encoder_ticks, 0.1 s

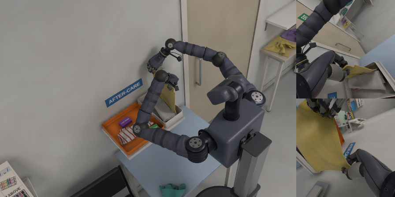R joints 106 16 -88 51 121 -66 -73, 692 -24 593, 45 6 -89, -14 99 0, 0, tips 16 42 122, 21 58 125, 4 55 124, -13 52 121, -27 54 110. L joints 84 22 -47 103 84 -92 -13, 489 8 592, 27 3 -96, -10 99 0, 2, tips 16 -40 123, 21 -57 125, 4 -57 125, -13 -52 122, -27 -54 109. Torso joints 880. Base. Camera -460 776 1763, 60 -37 -71, -63 -77 -13
3256,2233,1050,2632,3424,1294,1221,0,16,42,122,21,58,125,4,55,124,-13,52,121,-27,54,110,3001,2300,1513,3223,3000,1000,1899,2,16,-40,123,21,-57,125,4,-57,125,-13,-52,122,-27,-54,109,880,0,0,2048

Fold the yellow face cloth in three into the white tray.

3251,2221,1051,2629,3418,1302,1228,0,16,48,121,21,53,123,4,54,124,-13,53,121,-27,54,110,2991,2316,1518,3233,3004,1001,1891,0,16,-47,120,21,-52,123,4,-56,124,-13,-52,122,-27,-54,109,880,0,0,2048
